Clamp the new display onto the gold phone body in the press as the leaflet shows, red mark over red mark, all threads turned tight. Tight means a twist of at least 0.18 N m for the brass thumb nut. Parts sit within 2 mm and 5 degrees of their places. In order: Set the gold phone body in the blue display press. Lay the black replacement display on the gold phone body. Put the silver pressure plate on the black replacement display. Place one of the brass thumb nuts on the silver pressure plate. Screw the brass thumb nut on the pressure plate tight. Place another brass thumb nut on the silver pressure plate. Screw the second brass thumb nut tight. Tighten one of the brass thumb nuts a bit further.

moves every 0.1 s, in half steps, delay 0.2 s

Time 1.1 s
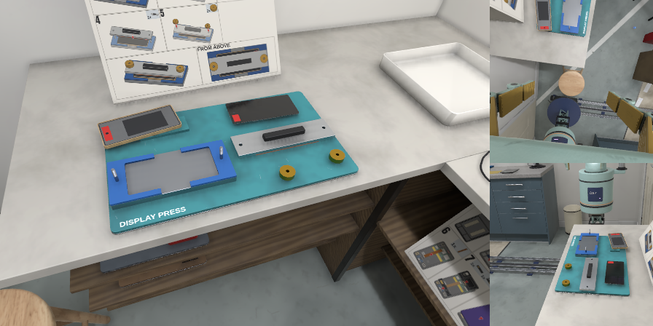C548 R396537308500600500531500405176e311374283

hold
R506504503
R514508511
R533518522500500498500
R553526534501500496500
R569536543
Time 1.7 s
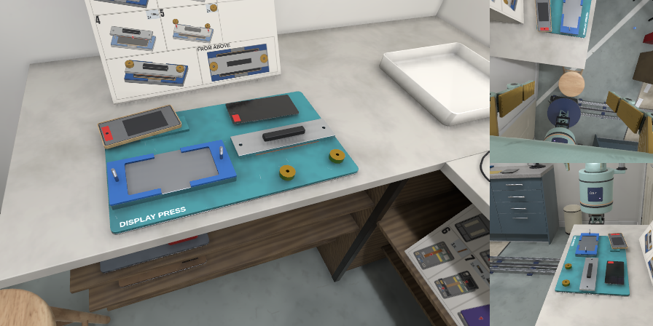C548 R400539311501600500531500405176e314376285

R578542551503500494500
R584544554
R584544554503500492500
R586544554504500491500
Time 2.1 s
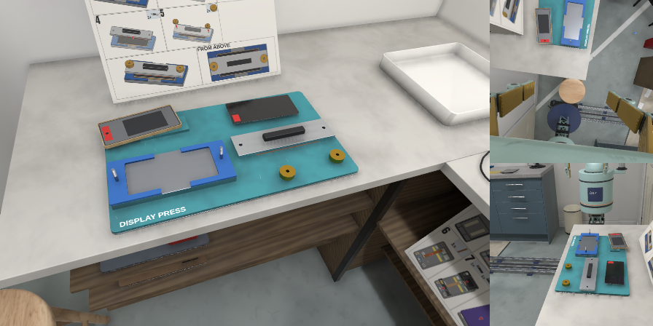C548 R414547320502600500531500405176e328384291

R584544554504500491500
R586542554504500491500
R585546556504500491500
R583544556504500491500
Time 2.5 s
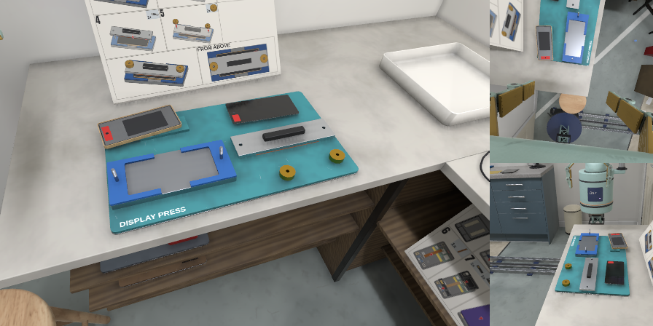C548 R432556331504600501531500405176e343396299

R586544554504500489500
R586544552504500489500
R584542554
R580540551504500491500
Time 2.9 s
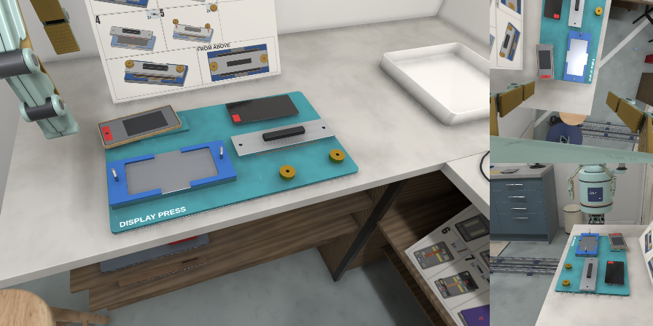C548 R449565342508600502531500405176e355409306

R573538546504500491500
R558530537504500491500
R544522528
R529514517503500492500
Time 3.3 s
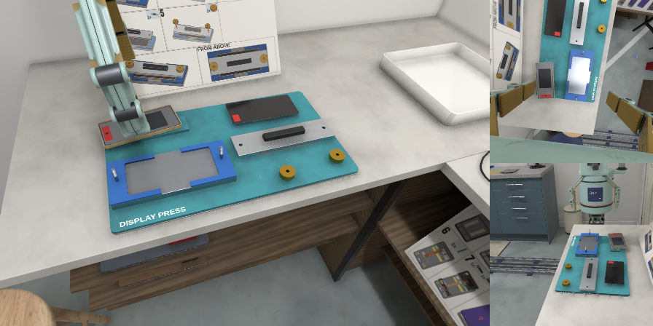C548 R465573352510599503531500405176e365421312

R517506509
R508502503
R504500503
hold
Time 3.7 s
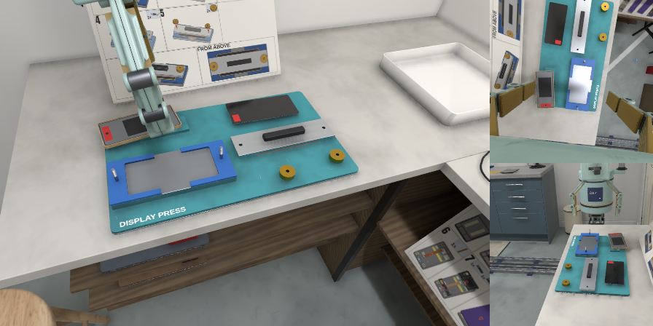C548 R468575354512599504531500405176e367424313

hold
R500500500500500498460
R495506507500498500460
R487512518499496504460
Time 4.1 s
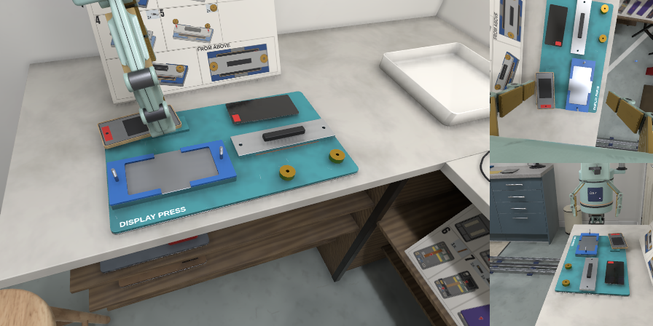C548 R468575354513599504531500405175e367424313

R474526534497492506460
R461538550497490508460
R450546562494488511460
R447550568494486513467
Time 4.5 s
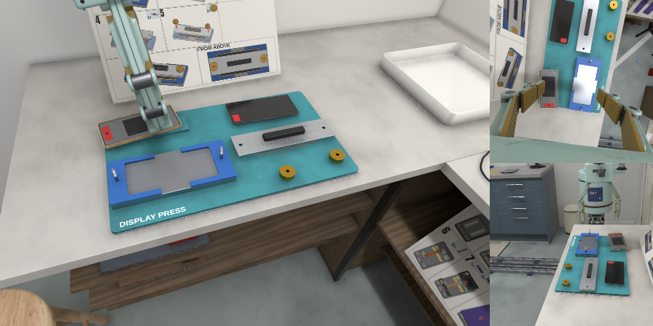C548 R463579360510599504536500407125e367427318

R452550562496488511500
R461552550498490510500
R474546532499494506500
R487538516499496504500
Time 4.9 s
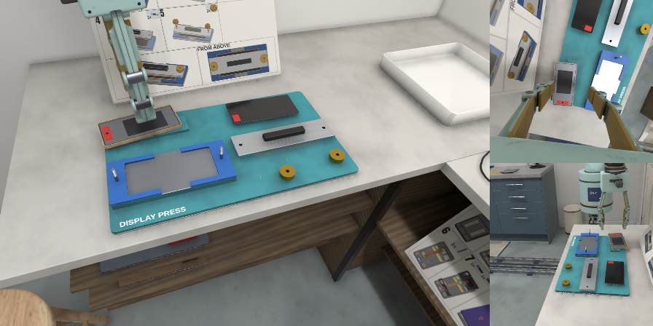C548 R453590373502600500544499410092e368435329

R495524507
R500514502
R498508500
R500504500
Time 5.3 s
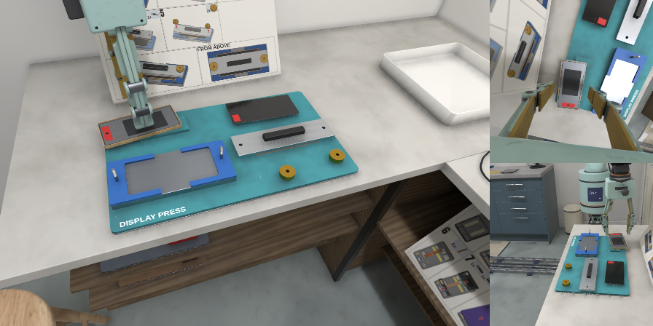C548 R452596375500600499545499411092e370439331

hold
hold
hold
hold
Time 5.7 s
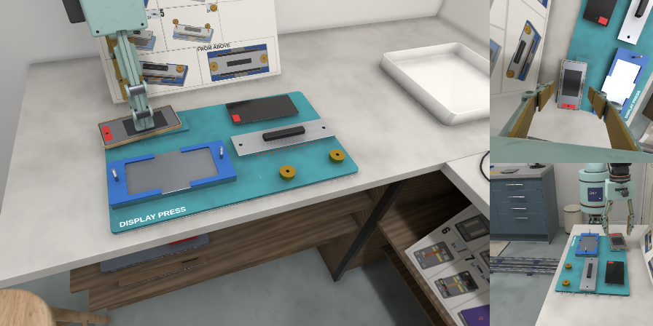C548 R452596375500600500545500411092e370439331

R498510500
R498522500
R498534500
R500536500
R500530500
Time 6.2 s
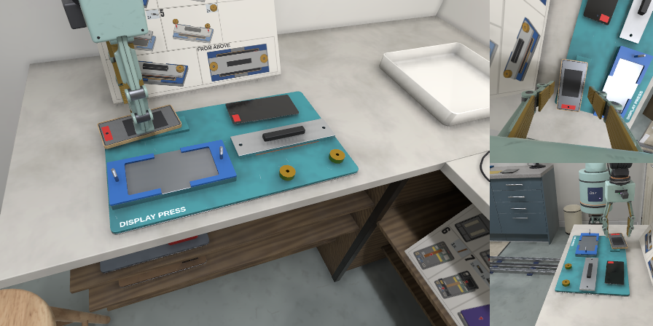C548 R451600375500600500545500411092e371441332

R500522500
hold
R500502500
hold
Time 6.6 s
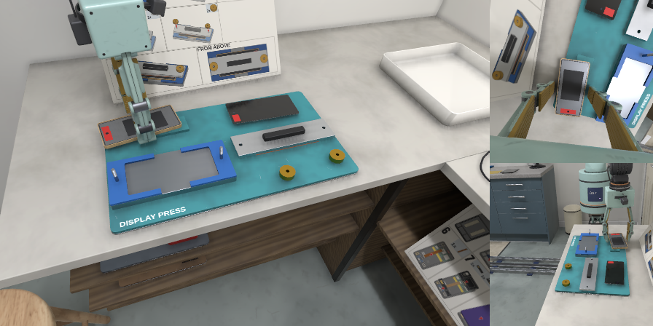C548 R451605375500600500545500411092e372444332

R500500500500500500460
R500500500500500500460
R500500500500500500460
R500500500500500500460
R500500500500500500460
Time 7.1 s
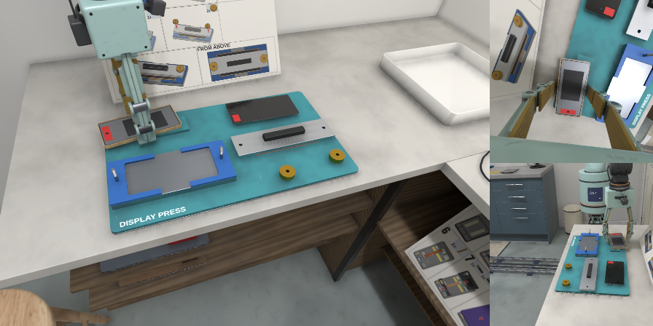C548 R451605375500600500545500411080e372444332

R500500500500500500490
R500500500500500500490
R500500500500500500490
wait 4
R500492500
R500480500
R500460500
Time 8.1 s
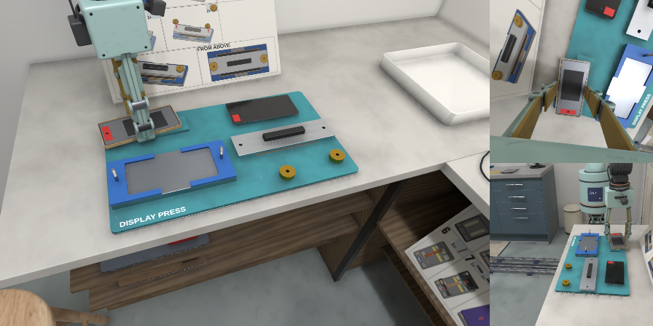C548 R451605375500600500545500411073e372444332

R500448500
R500444500
R500450500
R500466500
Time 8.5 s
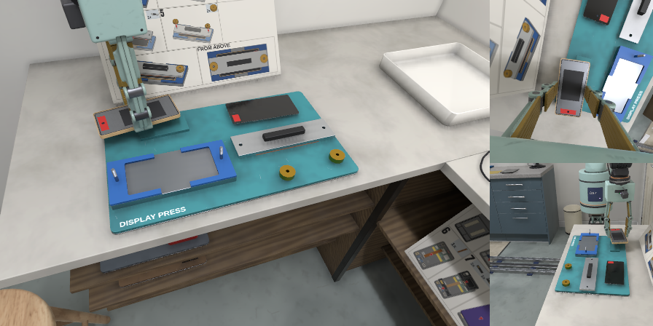C548 R451594375501600500545500411073e369438331

R500480500
R500490500
R500496500
hold
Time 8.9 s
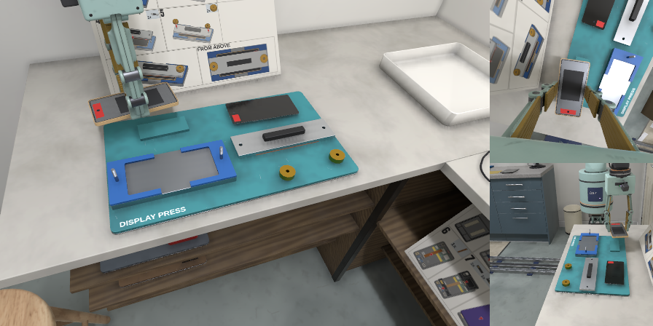C548 R451590375500600500545500411073e368435330

hold
B500497500
B500487500
B500472501
R500498498502500500500 B500458501
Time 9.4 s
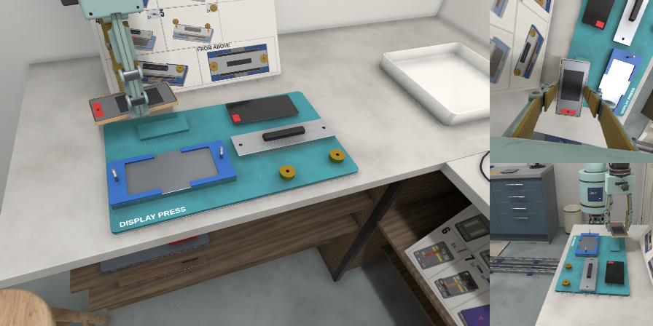C548 R452590374500600499545499411073e368435329

B500448501
R500500498 B500443501
B500442501
B500445501
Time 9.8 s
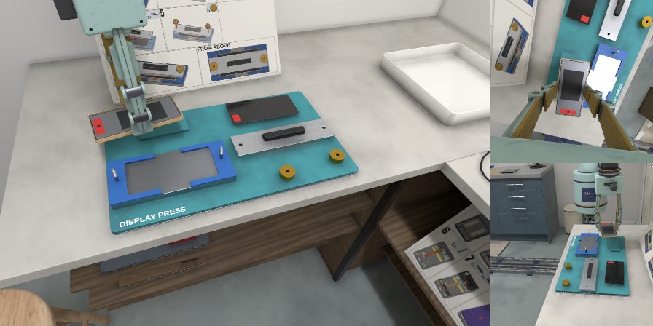C548 R457590358500600500545500411073e374435310

B500452501
B500464501
B500478500
hold
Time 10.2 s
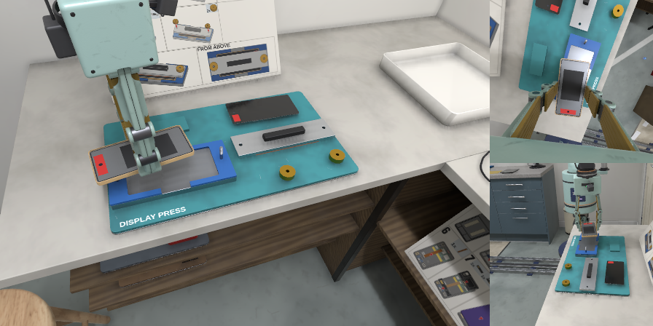C548 R463590338500600501546501411073e381435291

hold
hold
hold
hold
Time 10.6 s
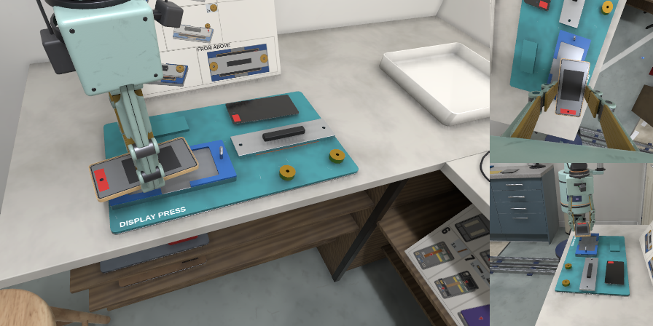C548 R464590335500600500546500411073e381435289

R500500500500492500500
R502498502500484500500
R503498505500468500500
R505498505500454500500
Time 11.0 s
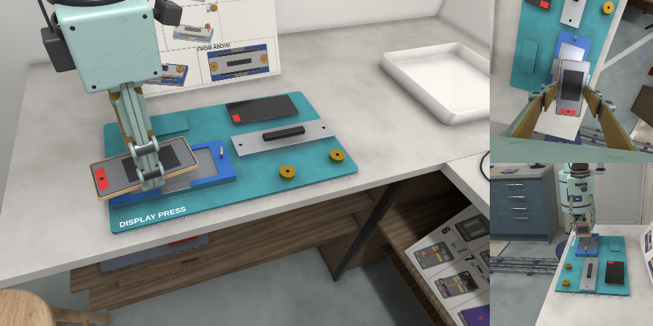C548 R464590335500600500549500413073e381436289

R505500507500444500500
R505500507500440500500
R504500509500438500500
R505500507500438500500
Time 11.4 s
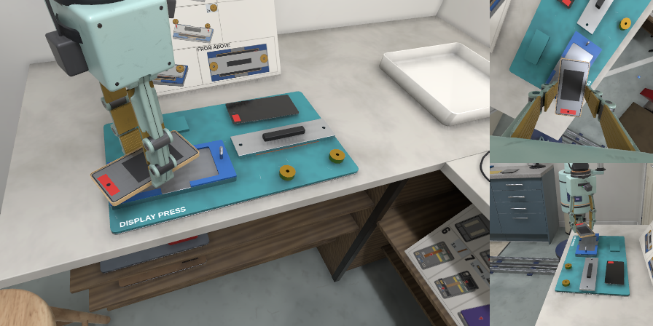C548 R465590336500600500576500434073e382437290

R507500507500436500500
R507498507500436498500
R505500507500438500500
R505500507500438500500
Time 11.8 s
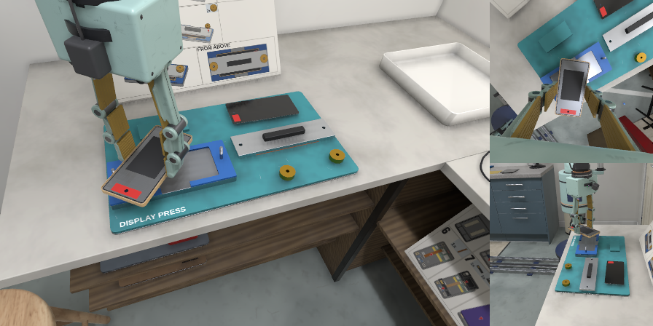C548 R467590338500600500598500481073e382438291

R505500507500436500500
R504498509500436500500
R504498509500438498500
R507500507500438500500
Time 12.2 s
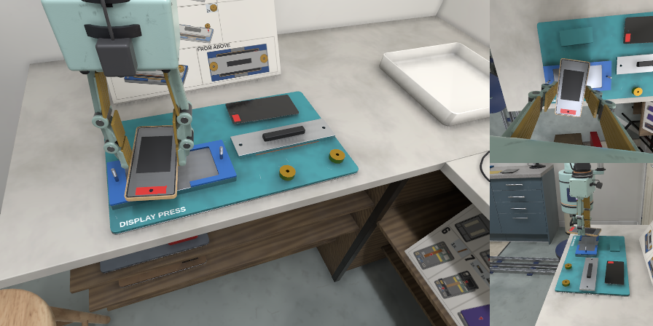C548 R468590339500600500598500522073e383439292

R507500505500438500500
R507498507500436500500
R507498507500436498500
R505498507500436498500
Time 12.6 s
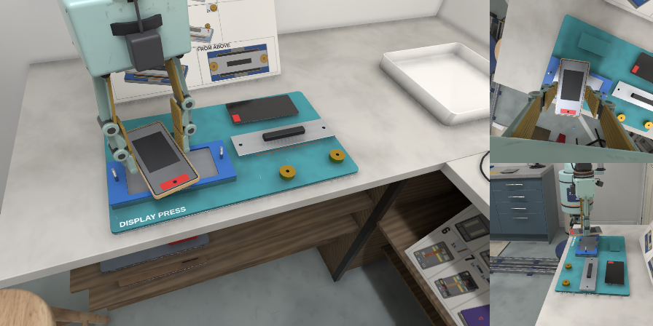C548 R469590341500600499578500563073e383441292

R505500507500438500500
R505500507500438500500
R507500507500438500500
R507498507500436500500
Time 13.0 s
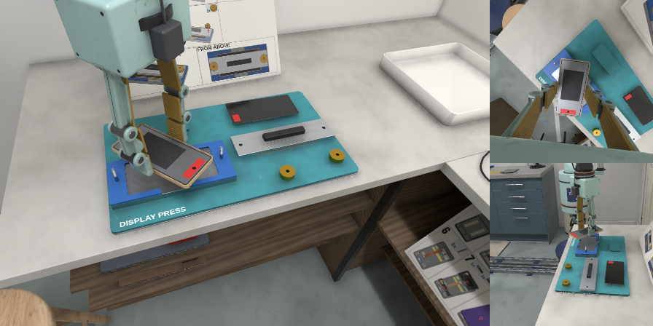C548 R470590342501600500536500593073e383442293

R507498507500438500500
R505500507500442500500
R503502507500450500500
R503504505500460500500
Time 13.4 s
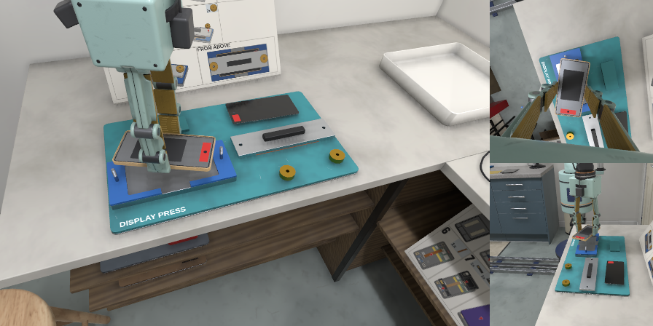C548 R471590344501600500497500600073e384443294

R502516502502474500500
R502530502502484500500
R502542500
R500542500
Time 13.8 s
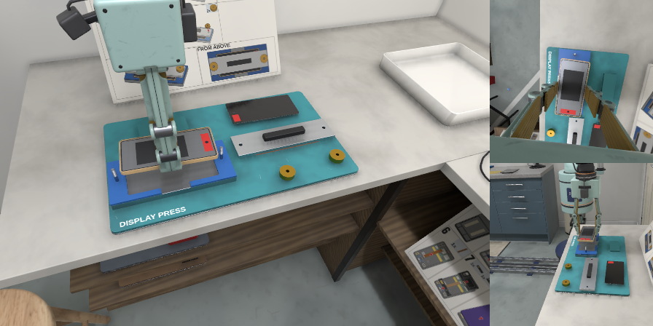C548 R472594345500600500470500595073e385446295

R498532500500500498500
R498516500
R500504500
hold
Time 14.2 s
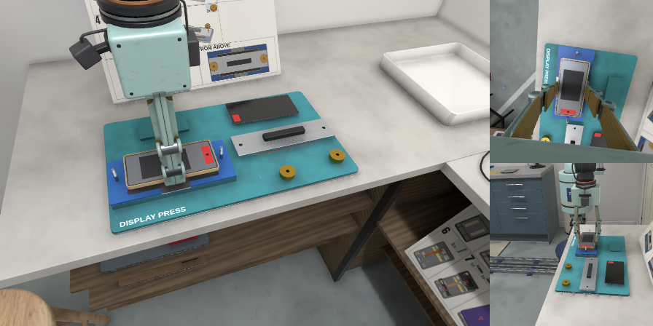C548 R472600345500600500469500595073e387449295

hold
hold
R500498500500498500500
hold
R498500500
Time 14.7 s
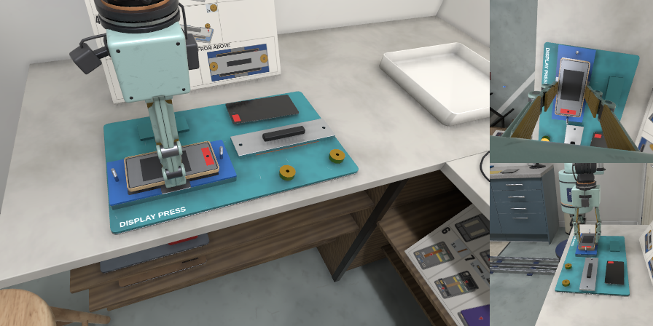C548 R472601345501600500469500595073e387450295

R498504500
R498508500
R498510500
R498510500
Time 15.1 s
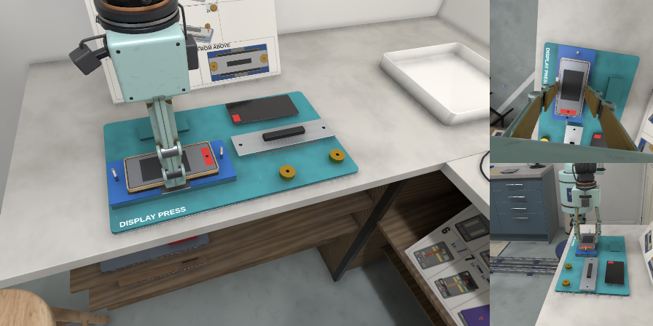C548 R472601345501600500468500595073e387450296

R500508500
R500506500
R500506500
hold
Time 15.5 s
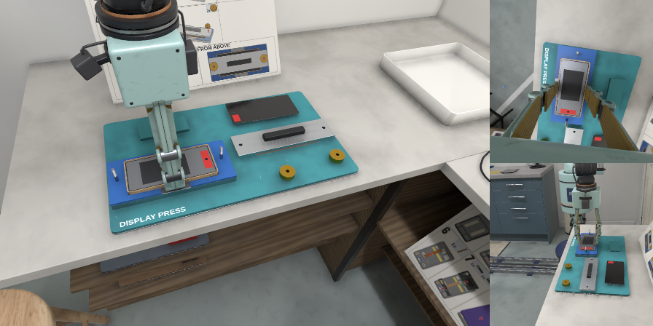C548 R471603345501600500468500595073e387451296

R500500500
hold
R500500500500500500513
hold
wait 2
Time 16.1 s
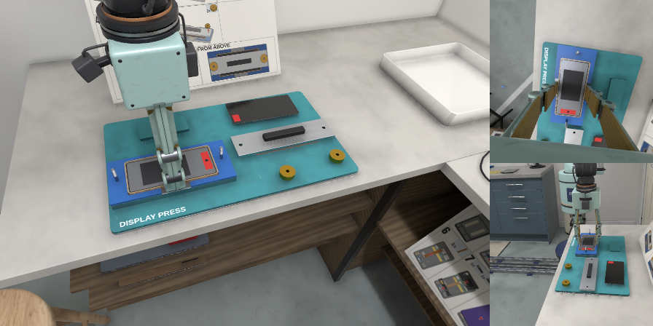C548 R471603345500600500468500595073e387451296

hold
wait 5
R500500502
hold
hold
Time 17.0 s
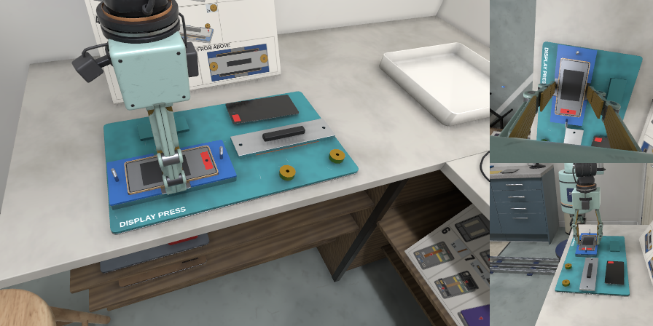C548 R471603345500600500468500595087e387451296

hold
R500488500
R500472500
R502450502
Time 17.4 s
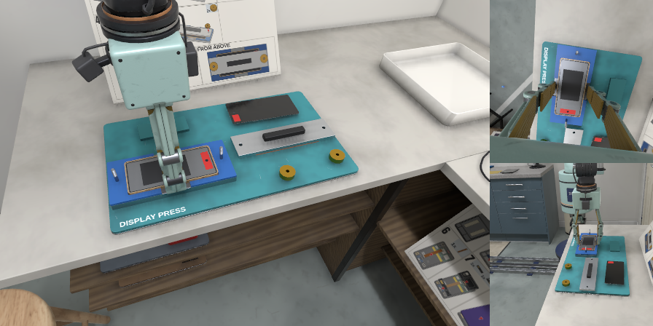C548 R471602345500600500468500595087e387451296

R505438507500500498500
R518446522501500496500
R535464539501502492500
R556486561502502488500
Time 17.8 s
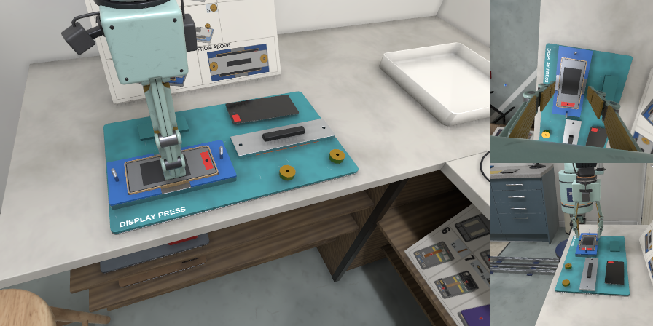C548 R474591348503600501468500595087e384445295

R565494575505502485500
R574500585506500481500
R578502586508500479500
R578502586508502477500
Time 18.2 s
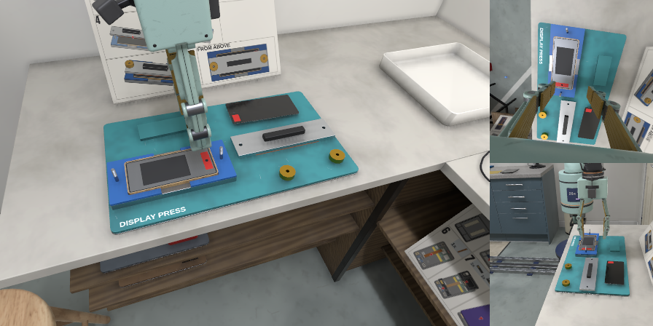C548 R486589361511599503469501595087e386455301

R578502586508502477500
R575502587508502477500
R576502585508502477500
R573506579508500477500
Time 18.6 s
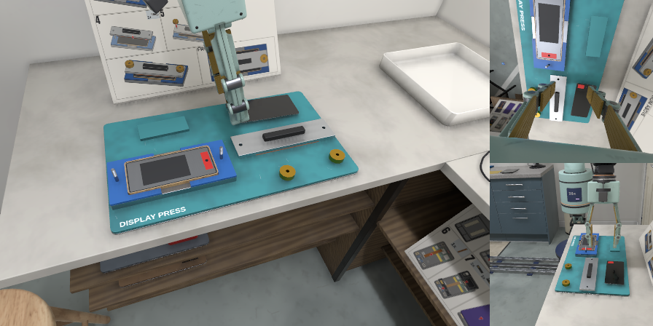C548 R501589378522597506471501596087e389472309

R564512571508500479500
R547522552507500483500
R531534532505500487500
R517532515
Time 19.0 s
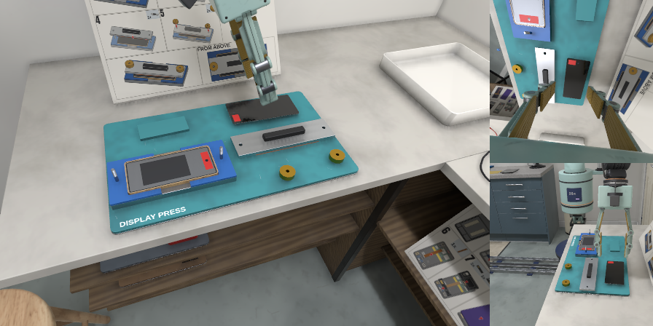C548 R513591391532594509471501596087e391493316

R509520508
R504510503
hold
hold
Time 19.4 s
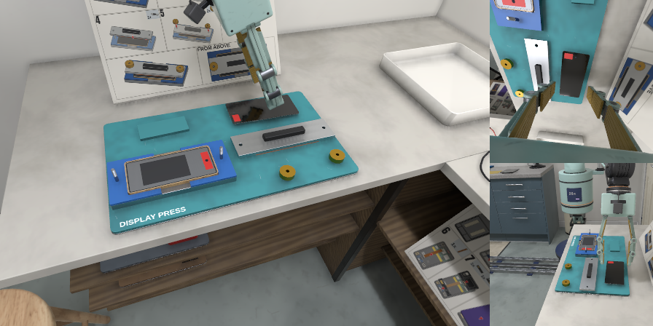C548 R515595393535593510471501596087e391496317

hold
hold
R502514500
R502526500
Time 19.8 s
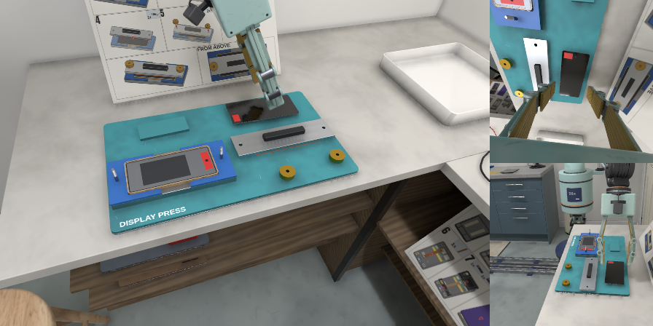C548 R515596393536593510471501596087e391495317

R502540498
R502540498
R502528500
R500518502
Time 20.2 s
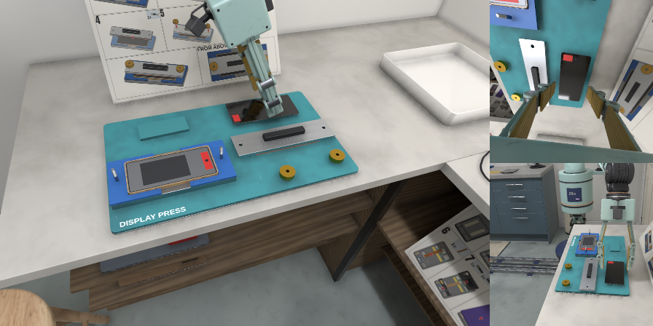C548 R516602393536593510471501596087e392500317

R500506500
R500502500
hold
R500500500500500500460
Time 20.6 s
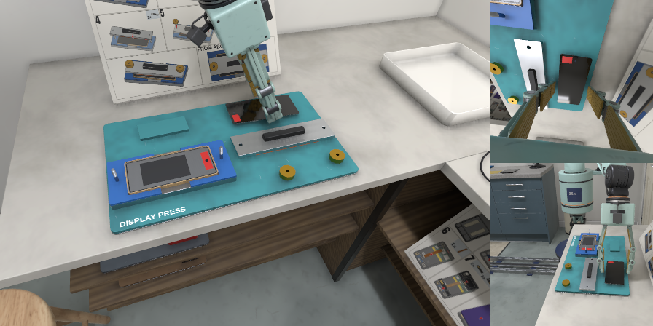C548 R516605393536593510471501596087e392501317

R500500500500500500460
R500500500500500500460
R500500500500500500460
R500500500500500500460
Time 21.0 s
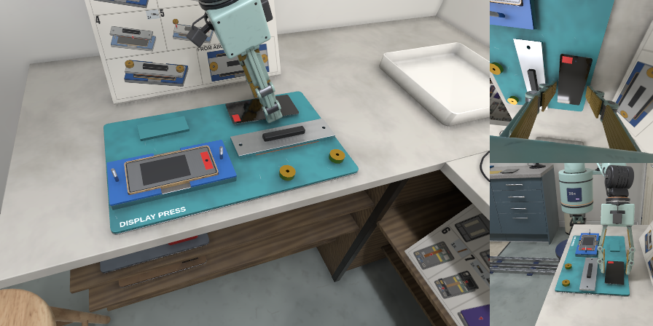C548 R516605393536593510471501596071e392501317

R500500500500500500490
R500500500500500500490
R500500500500500500490
hold
hold
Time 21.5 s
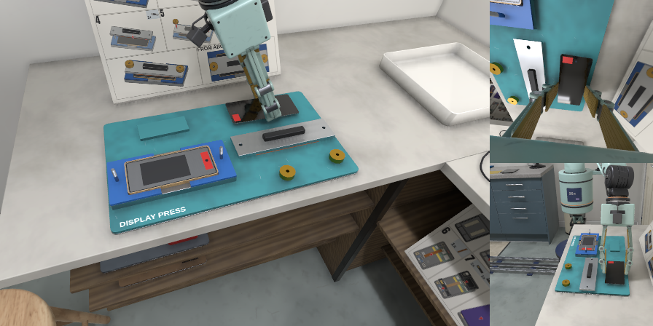C548 R516605393536593510471501596070e392501317

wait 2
R500488500
R500472500
R498446500500502500500
R495432495500504500500
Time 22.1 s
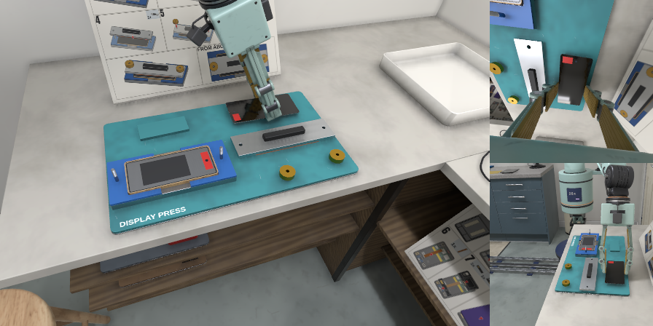C548 R516602393536593510471500596070e392499317

R486436485500514500500
R475456473500526502500
R461482458498542502500
R451492446498554502500
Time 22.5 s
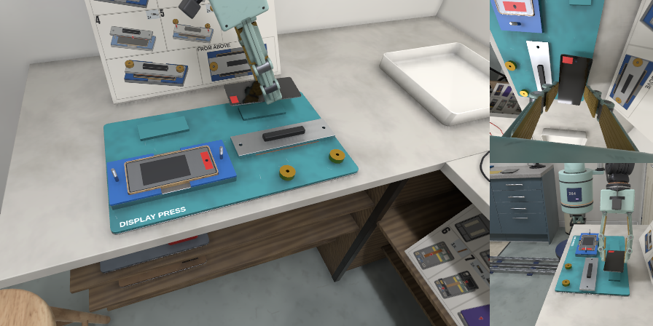C548 R513591390537592508481499598070e389485316

R444496439498562502500
R445498437495566503500
R448500440495566503500
R450502442495566505500
